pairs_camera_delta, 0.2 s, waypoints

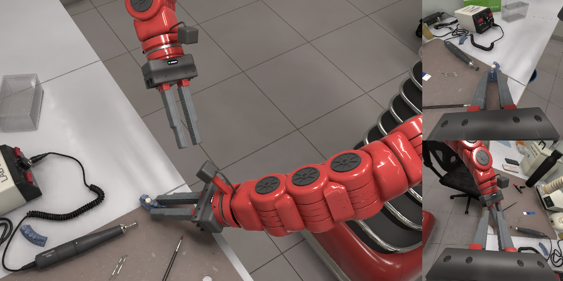R -37 -2 747, 27 96 0, -84 24 -48, 16. L -90 119 805, -81 10 58, 32 -76 57, 17. Camera 741, 1 -60 -80

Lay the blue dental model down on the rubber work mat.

R: position x=+0 y=+0 z=+0 rotation rx=-0.1 ry=-0.1 rz=+0.0 | L: position x=+0 y=+4 z=+4 rotation rx=+0.0 ry=+0.1 rz=-0.1 grip=-17
